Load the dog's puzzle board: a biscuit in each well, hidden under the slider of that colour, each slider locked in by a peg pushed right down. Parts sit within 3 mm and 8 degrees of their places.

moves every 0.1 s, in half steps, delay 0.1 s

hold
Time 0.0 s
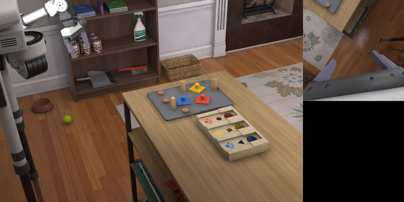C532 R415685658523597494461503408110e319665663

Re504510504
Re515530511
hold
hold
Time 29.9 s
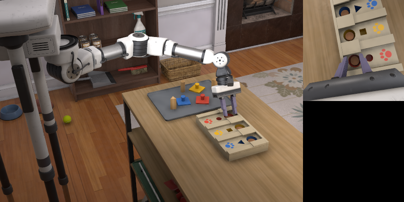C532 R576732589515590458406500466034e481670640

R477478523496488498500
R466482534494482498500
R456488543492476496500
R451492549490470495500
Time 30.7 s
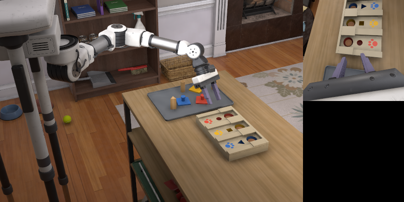C532 R560725605535583458422501437043e455667660

R453500549492468492500
R451498549492468492500
R451500549493468490500
R449502549493470490500
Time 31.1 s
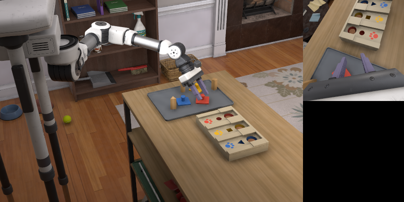C532 R550725616550578463440500420043e436666668

R447504553493470490500
R447504553495470490500
R452506545498476492500
R462510536498482494500
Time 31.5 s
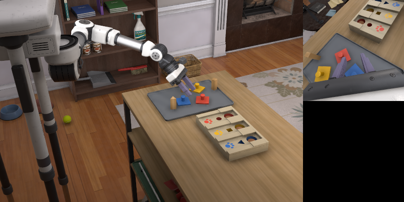C532 R537725629565572475463500407043e413664671

R475514523498488496500
R489516511
R496510504
R500504502
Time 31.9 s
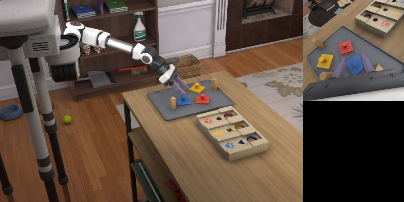C532 R533728633568570478470500405043e408667670

hold
hold
hold
R498518502
R496534502
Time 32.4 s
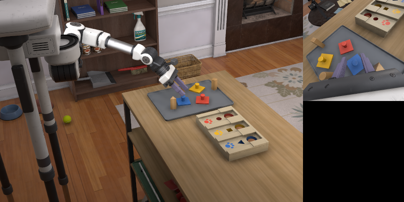C532 R533728633568570478470500405043e408667670

R498536502
R498528500500500500476
R498518498
R500508500
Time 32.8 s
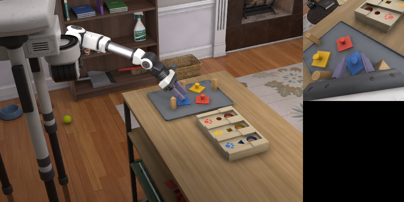C532 R532735633568570478470500405043e408671670

hold
hold
hold
hold
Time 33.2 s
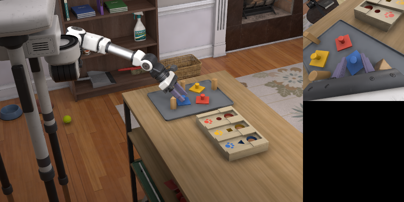C532 R532736633568570478470500405043e408672670

hold
hold
R500482500
R502464498500498500500
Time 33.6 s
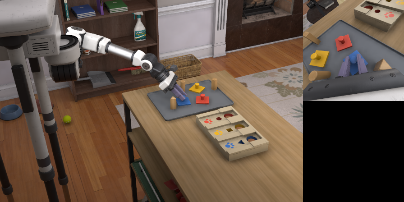C532 R532736633568570478470500405021e408672670

R505458490
R509460479500498500500
R514462467500498500500
R519466455500498500500
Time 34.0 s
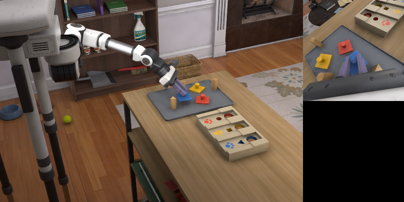C532 R533728631568570479471500404021e408668670

R527474444500496500500
R530480434500496500500
R534484424500496500500e566512496
R537488416500494498500e582516489
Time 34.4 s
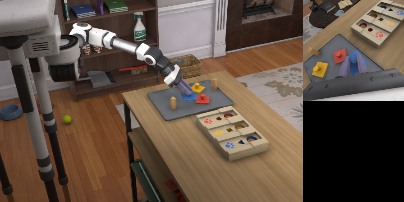C532 R538722619568570481473500404021e418668670

R541494410500494498500
R543496409500494500500
R541498410500492500500
R541498408500492498500
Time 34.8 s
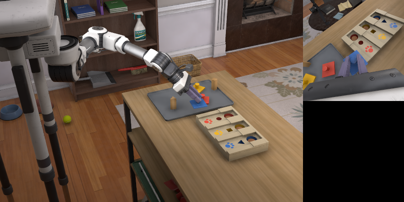C532 R547720600569570484477500403021e437673667

R541500408500494498500e598516456
R541500408500494500500e599508448
R543498409500494500500e595508443
R541500408500494500500e591508437
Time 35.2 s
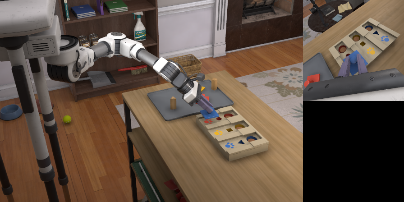C532 R556720580570570487483500402021e458677658

R541502408500494500500e586506431
R541502408500494498500
R539502414500496498500
R536504422500496500500
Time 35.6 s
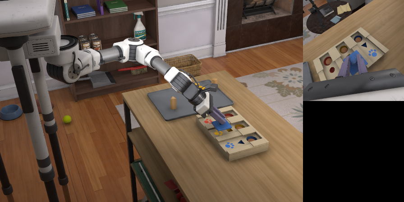C532 R565721559571570491487500401021e477679642

R528508436
R521510451500498498500
R512514471
R505516488
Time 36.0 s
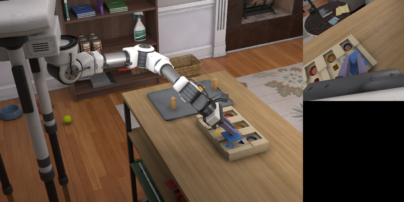C532 R572722545571570493490500401021e487680629

R502510496500500500500
hold
hold
hold
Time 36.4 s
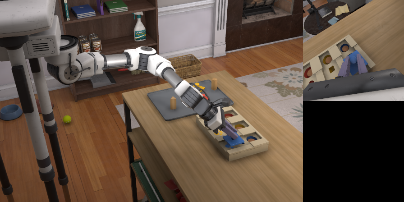C532 R572725543571570493490500401021e488682627

hold
R502502502512500503500
R504506502523500509500
R502508500516500507500
R500510500
